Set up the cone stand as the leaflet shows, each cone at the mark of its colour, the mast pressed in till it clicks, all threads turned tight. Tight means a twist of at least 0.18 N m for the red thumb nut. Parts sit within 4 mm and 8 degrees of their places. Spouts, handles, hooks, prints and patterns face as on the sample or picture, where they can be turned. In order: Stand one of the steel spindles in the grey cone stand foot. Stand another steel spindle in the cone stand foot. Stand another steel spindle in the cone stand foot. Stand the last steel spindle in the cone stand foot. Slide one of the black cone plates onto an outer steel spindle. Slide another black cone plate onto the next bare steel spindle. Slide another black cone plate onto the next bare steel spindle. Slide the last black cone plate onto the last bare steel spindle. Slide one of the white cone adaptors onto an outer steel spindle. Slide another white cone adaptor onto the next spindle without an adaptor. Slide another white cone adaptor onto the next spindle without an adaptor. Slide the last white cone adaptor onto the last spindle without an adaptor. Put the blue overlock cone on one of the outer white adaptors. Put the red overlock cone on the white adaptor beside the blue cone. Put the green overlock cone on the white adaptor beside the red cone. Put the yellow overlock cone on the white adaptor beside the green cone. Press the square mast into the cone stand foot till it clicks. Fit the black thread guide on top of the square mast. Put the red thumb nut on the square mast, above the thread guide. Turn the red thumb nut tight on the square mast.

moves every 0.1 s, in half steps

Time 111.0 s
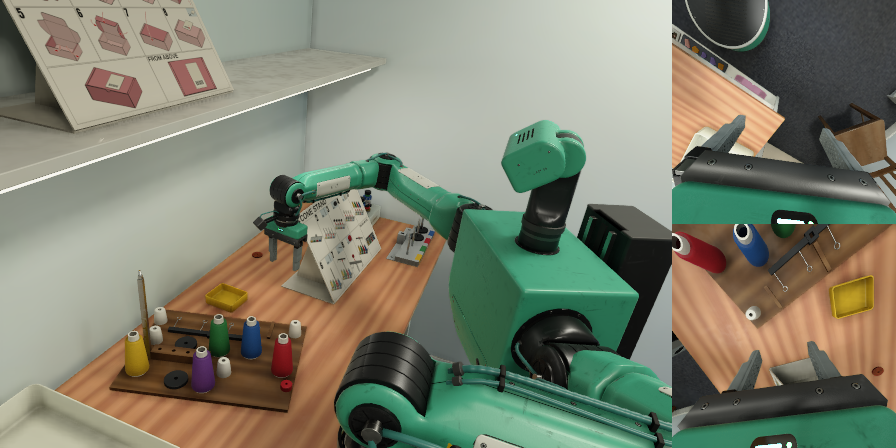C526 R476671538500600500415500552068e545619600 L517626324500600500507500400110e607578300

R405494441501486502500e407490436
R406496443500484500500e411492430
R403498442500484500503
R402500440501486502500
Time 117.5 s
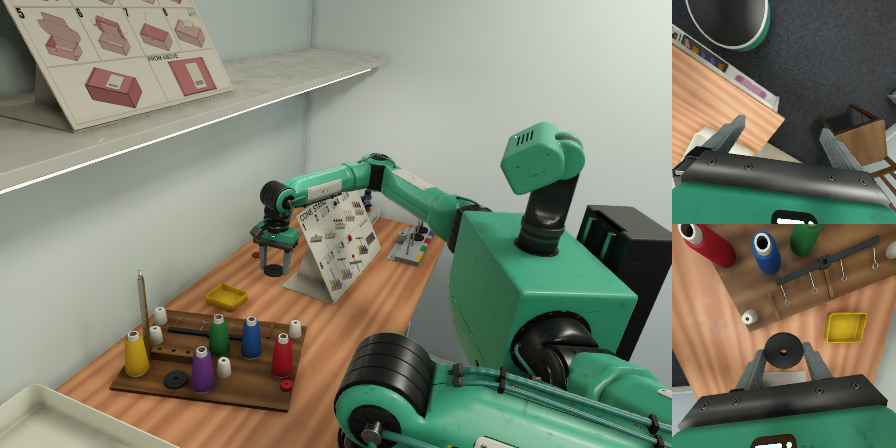C526 R475674536499600500404499529054e544620600 L517626324500600500507500400110e607579300

R599498563
R598498562
R600498561
R600498561
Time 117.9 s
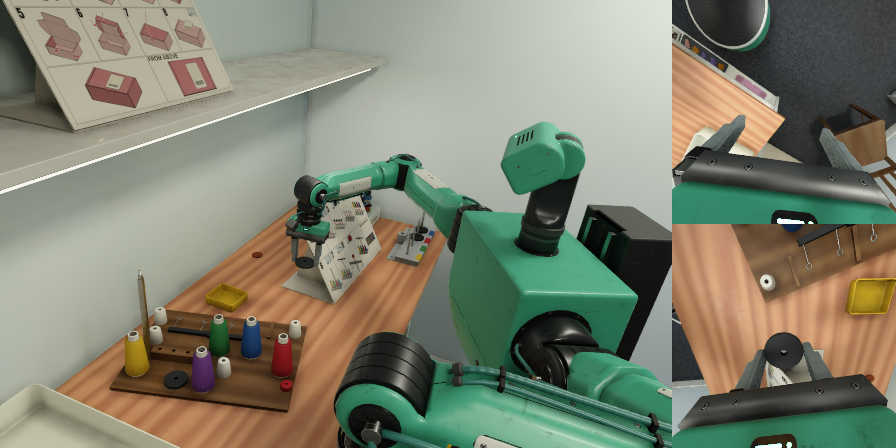C526 R495673549499600500404499529054e567622610 L517626324500600500507500400110e607578300

R599498563
R598496562
R598496562
R596496562
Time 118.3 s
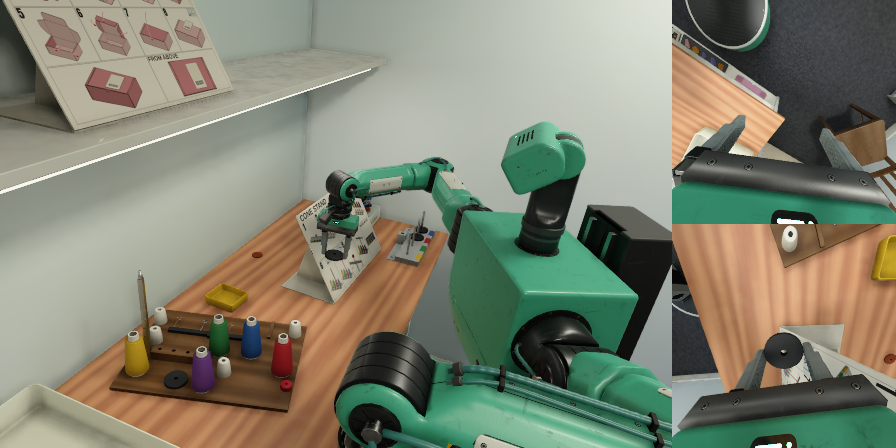C526 R516673562499600500404499529054e594624614 L518626324500600500507500400110e607578300

R595496565e632518490
R592496566e629522482
R591498569e630520473
R588498574e624516465
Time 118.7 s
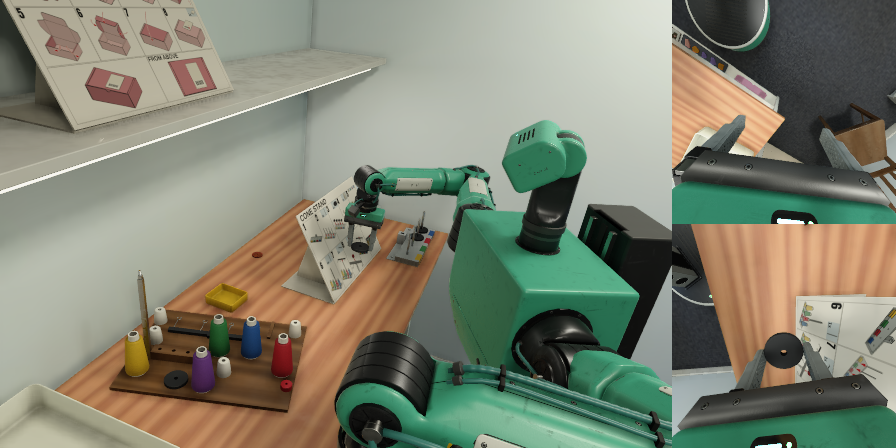C526 R533673575499600499404499529054e622628610 L518626324500600500507500400110e607578300

R585496576e617516459
R581496577e600514455
R579496584e595514453
R576496586e583510454
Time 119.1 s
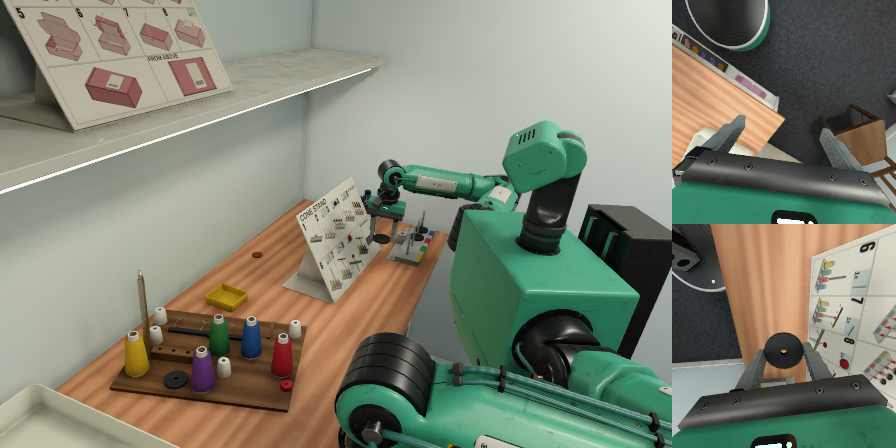C526 R551672591499600499404499529054e645632601 L518626324500600500507500400110e607578300

R573496589e571500456
R570498593e560472461
R565496597e547466468
R561496598e531482476
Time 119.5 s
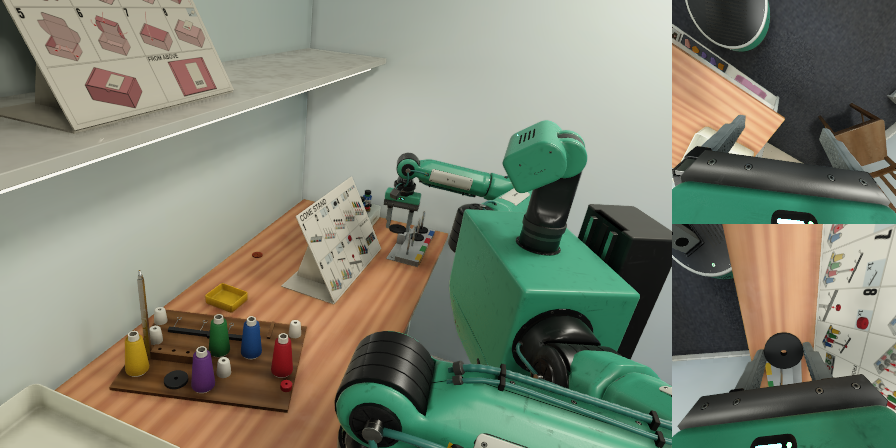C526 R567672612499600499404499529054e658628592 L518626324500600500507500400110e607578300

R556498600e521496483
R552498602e510498492 Le499500498
R548500603e502496499
R548506603e497502503
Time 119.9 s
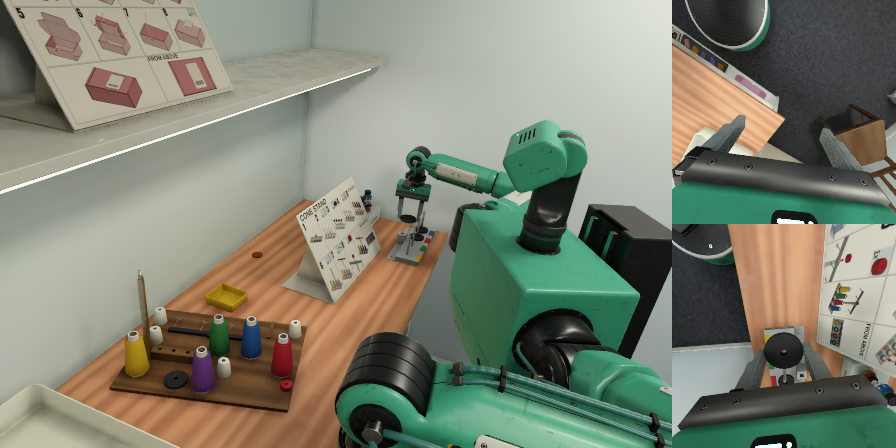C526 R579672634499600498404499529054e660628590 L518626324500600500507500400110e607579300

R545506600e490498508
R543516597e484500513
R537526582e484502513
R530536568e487506510
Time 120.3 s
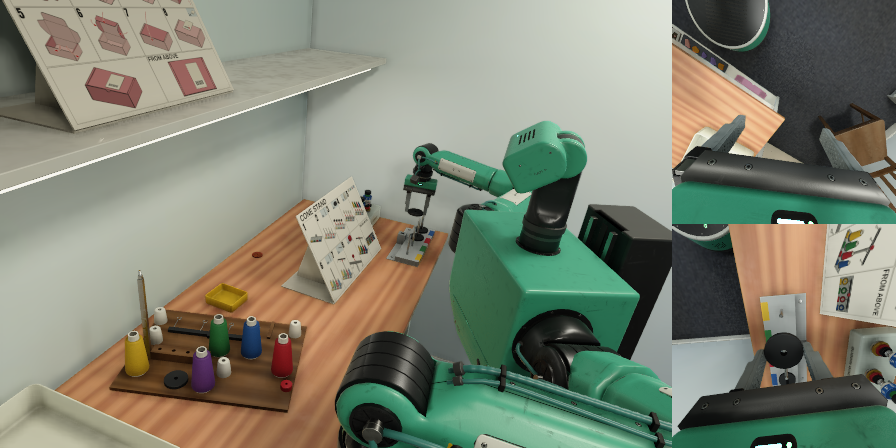C526 R588675654498600498404499529054e658628592 L518626324500600500507500400110e607578300

R520548548e490514506
R513556532e490518506
R506550515e496514502
R502534504e501512497
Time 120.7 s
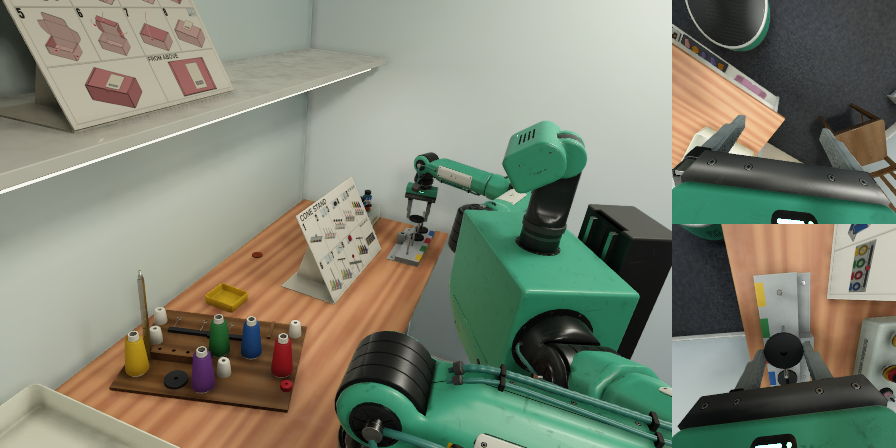C526 R591686661498600499404499529054e656631594 L518626324500600500507500400110e607578300

R501516497
R499506498
hold
hold
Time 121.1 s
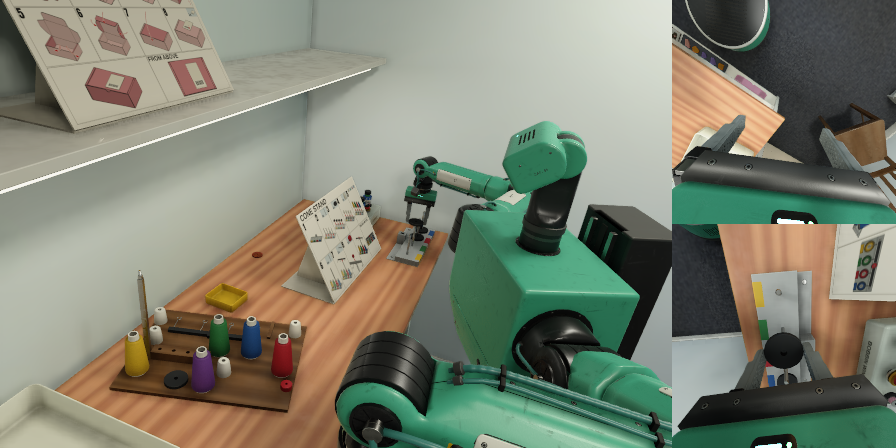C526 R591689661499600499404499529054e655631594 L518626324500600500507500400110e607578300

R502498499
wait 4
R501500497
R500500496
hold
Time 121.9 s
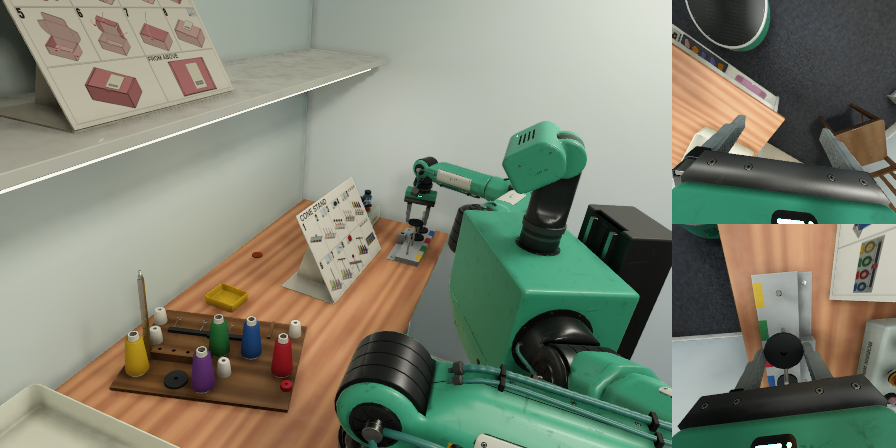C526 R591689661499600499404499529054e656632594 L518626324500600500507500400110e607578300

hold
R500498500
hold
R500500496
R501504493
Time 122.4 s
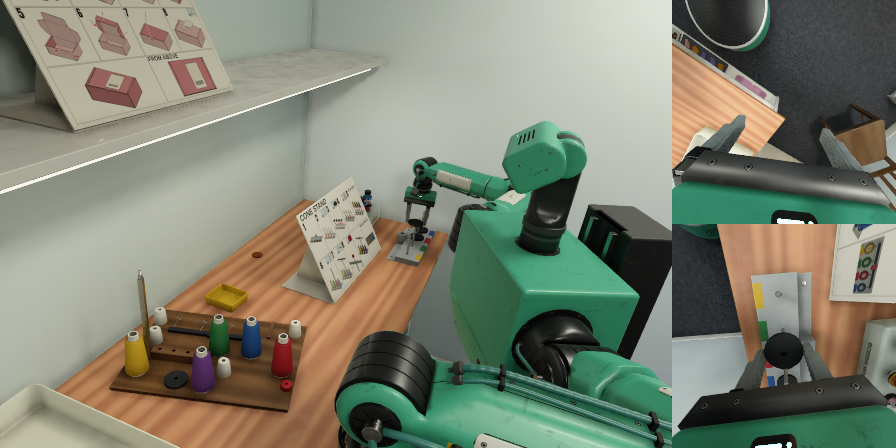C526 R591689661499600499404499529054e656631594 L518626324500600500507500400110e607578300

R501508493
R500510496
R501512497
R502510499
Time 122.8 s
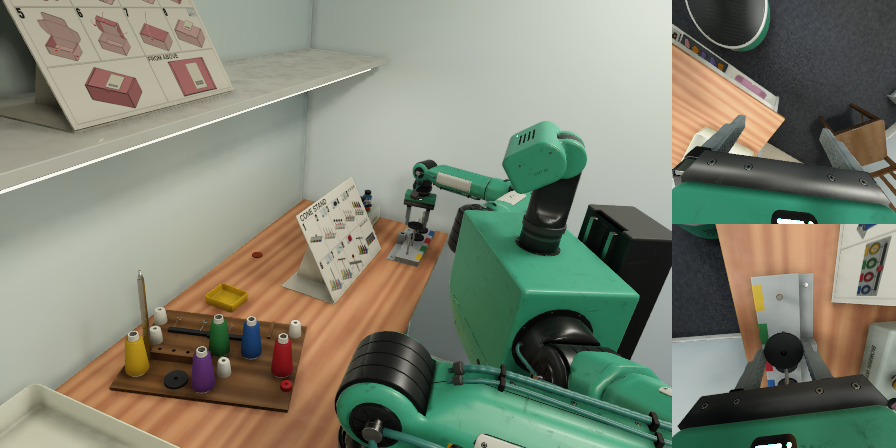C526 R591692660499600499404499529054e656632593 L518626324500600500507500400110e607578300

hold
R502500499
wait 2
R500514500
R501532502e499514498
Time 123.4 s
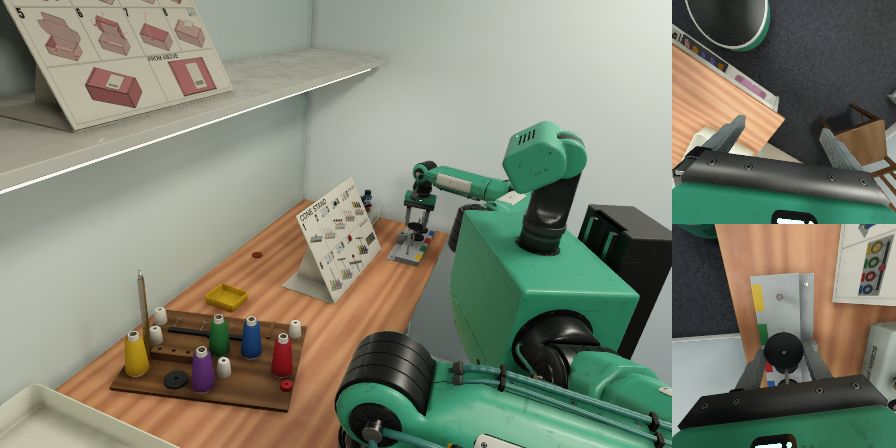C526 R591692660499600499404499529054e656632593 L518626324500600500507500400110e607578300

R503552501e497522499
R503564501e496526500
R501566502e494524500
R501556502e494520500
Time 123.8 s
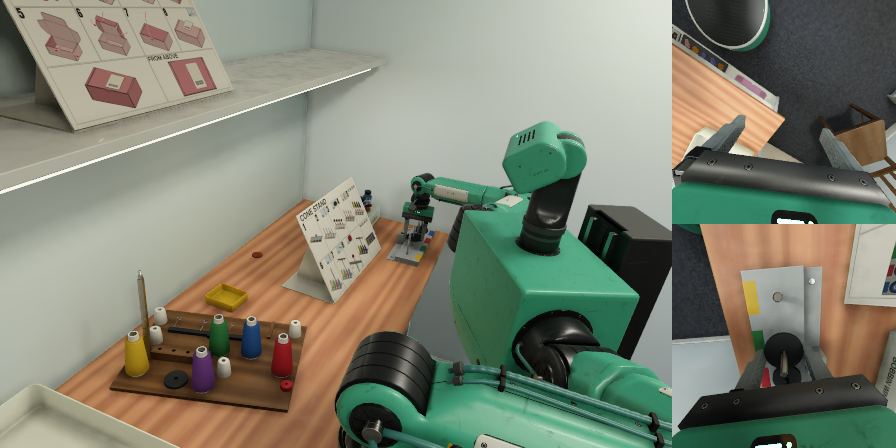C526 R591706660499600499404499529054e655637594 L518626324500600500507500400110e607578300

R502540499
R502524499
hold
hold
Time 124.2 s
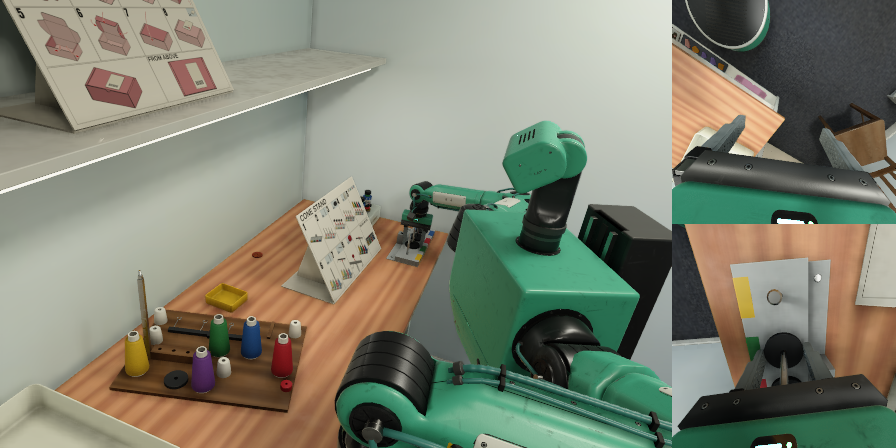C526 R591712660499600499404499529054e654639594 L518626324500600500507500400110e607578300

R499498498
hold
R502498499501500502511
R502498499
hold
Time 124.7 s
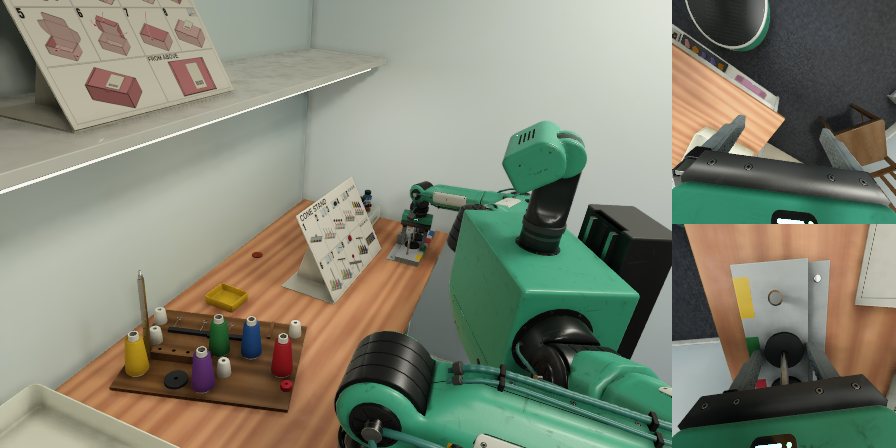C526 R591712660498600499404498529065e654639594 L518626324500600500507500400110e607578300

hold
R502496499
R502482499
R502464499
R502436499e506478500
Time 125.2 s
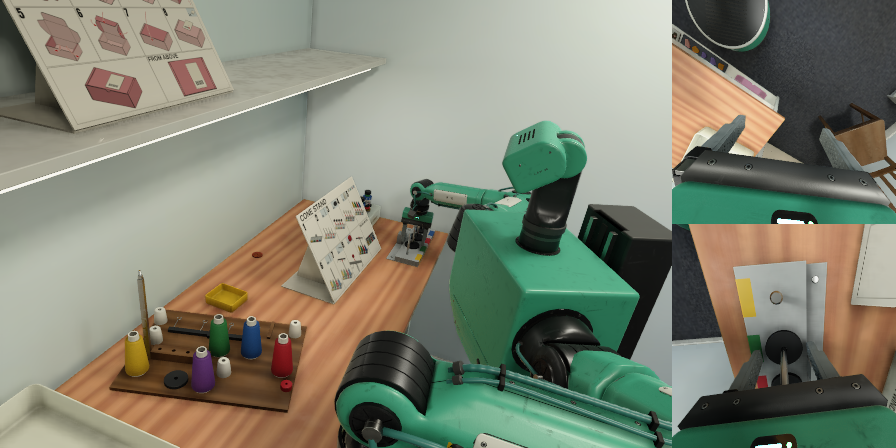C526 R591709660498600499404498529065e655638594 L518626324500600500507500400110e607578300

R500410500e506476500
R498394496e506470500
R497392488e506466500
R484406461e514470492
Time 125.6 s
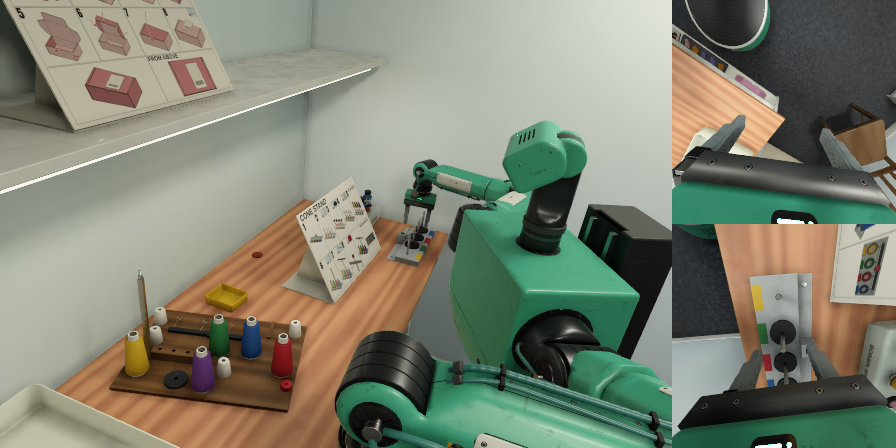C526 R590688659498600499404498529065e656632593 L518626324500600500507500400110e607578300

R470426430500498500500e517476489
R459452409499492498500e518490486
R455472400499488498500e516498487
R454486396498486501500e510498492
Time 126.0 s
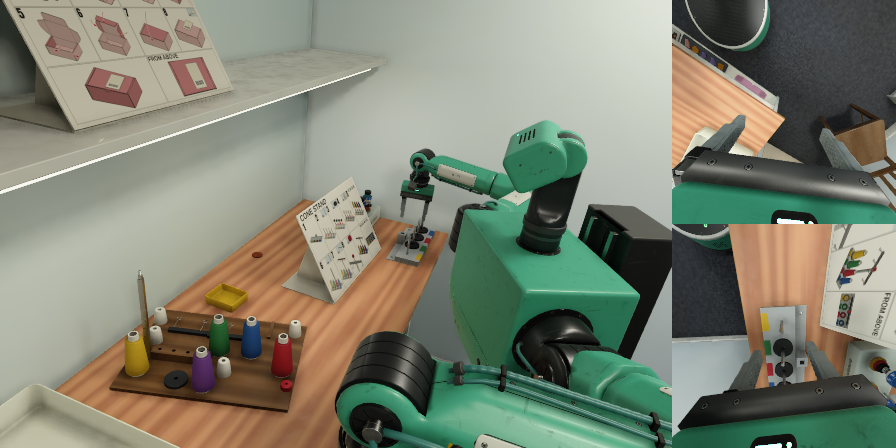C526 R583677642499600500403499524065e660629590 L518626324500600500507500400110e607578300

R453494394498484501500e505498496
R450500393498484501500e498502501
R448502394498486501500e493506505
R446504394498486501500e484504513
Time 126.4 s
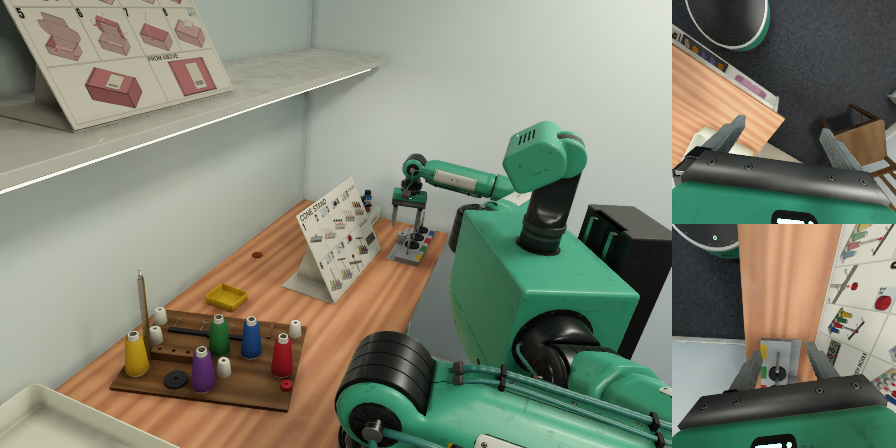C526 R572676621499600500401499514065e660629590 L518626324500600500507500400110e607578300

R443504398498484501500e474502521
R440504399498484501500e464500529
R437502403498486501500e448500536
R435502403498486501500e439498542
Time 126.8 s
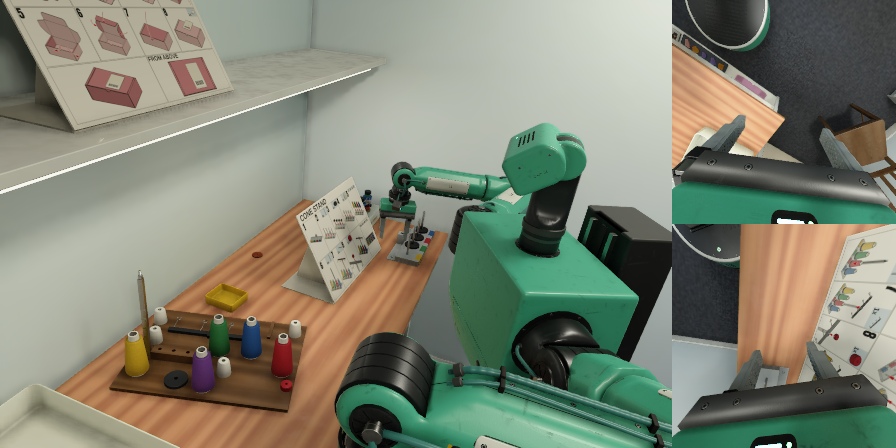C526 R560677600499600499400499503065e653629596 L518626324500600500507500400110e607578300

R431502405498486501500e426494547
R432504407500486500500e410496549
R426502409500484500500e395494551
R426502413498484501500e384494545
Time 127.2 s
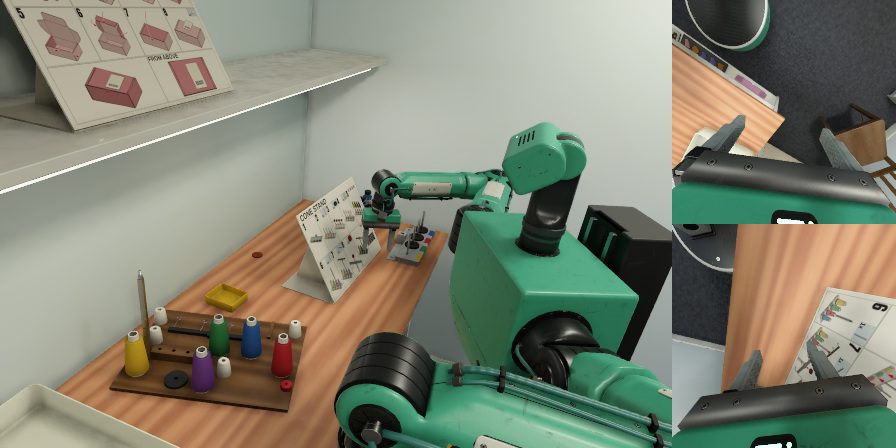C526 R545678580500600500400500492065e634627606 L517626324500600500507500400110e607579300

R424502414498486501500e374490540
R424502419498486501500e368488532
R422502419498486501500e363490523
R418500421499486503500
